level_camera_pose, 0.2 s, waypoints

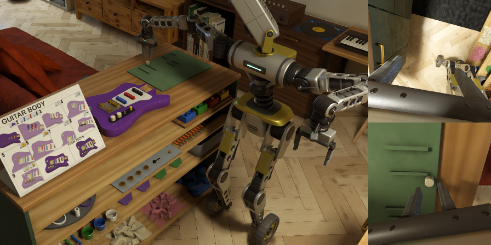R -168 1125 2201, 0 100 0, -88 0 48, 33. L 499 954 1143, 0 100 0, -76 0 65, 110. Base. Camera 1189, 3 59 81, 100 -4 0
R458781800500600500412500548033 L625738536500600500424500565110 B500500500

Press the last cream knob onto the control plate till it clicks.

R458790800
